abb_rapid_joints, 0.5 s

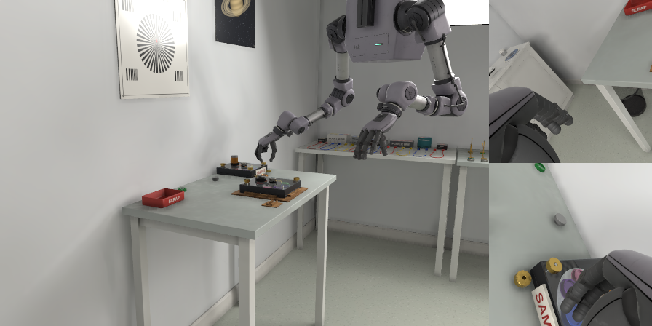R joints -30 21 98 -12 -40 38, 291 -444 79, -6 -16 -99, 95 -31 0, 32, tips 15 23 124, 23 70 125, 5 71 125, -11 40 66, -27 37 60. L joints -30 4 133 2 -66 3, 310 280 215, 0 0 -100, -100 0 0, 96, tips 15 12 123, 26 -105 124, 5 -107 125, -16 -106 122, -40 -102 103. Torso joints 677. Base. Camera 1270 1256 434, -44 -88 -19, -89 45 0
T_ROB_R: MoveAbsJ [-29.8,21.4,98.2,-12.1,-39.6,37.6], vmax, fine, tool0;
T_ROB_R: g_MoveTo 32.3;
T_ROB_R: Set_thumb [15.1,23.0,124.1];
T_ROB_R: Set_index [22.6,70.0,125.0];
T_ROB_R: Set_middle [5.0,70.6,125.0];
T_ROB_R: Set_ring [-11.3,40.1,66.1];
T_ROB_R: Set_little [-26.9,37.2,59.8];
T_ROB_L: MoveAbsJ [-29.8,3.7,133.2,1.7,-66.3,2.7], vmax, fine, tool0;
T_ROB_L: g_MoveTo 96.0;
T_ROB_L: Set_thumb [15.0,12.1,123.0];
T_ROB_L: Set_index [25.9,-105.4,124.4];
T_ROB_L: Set_middle [5.0,-106.7,125.0];
T_ROB_L: Set_ring [-16.1,-106.2,121.7];
T_ROB_L: Set_little [-39.7,-102.0,103.2];
Set_torso [677.2];
Set_base [0.0,0.0,0.0];

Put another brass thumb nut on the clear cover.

T_ROB_R: MoveAbsJ [-36.9,39.9,98.2,45.8,-21.8,-31.9], vmax, fine, tool0;
T_ROB_R: g_MoveTo 32.5;
T_ROB_R: Set_thumb [15.2,22.8,124.2];
T_ROB_R: Set_index [22.8,69.6,125.0];
T_ROB_R: Set_middle [5.0,70.1,125.1];
T_ROB_R: Set_ring [-11.3,39.9,66.4];
T_ROB_R: Set_little [-27.2,37.1,59.9];
T_ROB_L: MoveAbsJ [-29.8,3.5,133.2,1.5,-66.3,2.6], vmax, fine, tool0;
T_ROB_L: Set_thumb [15.0,12.0,123.1];
T_ROB_L: Set_middle [5.0,-106.5,125.1];
T_ROB_L: Set_ring [-16.1,-106.3,121.7];
Set_base [0.1,0.1,0.0];
